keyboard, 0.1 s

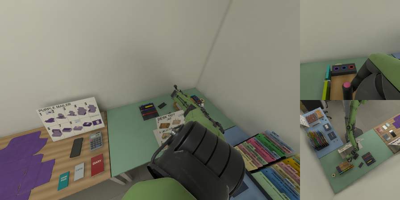R 319 670 682, 7 81 58, 100 -4 -6, 5, tips 16 32 124, 16 59 126, 7 45 63, -10 43 56. Base. Head -49 46. Camera 869, 0 72 70, 100 0 0

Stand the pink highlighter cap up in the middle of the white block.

> f2 x5
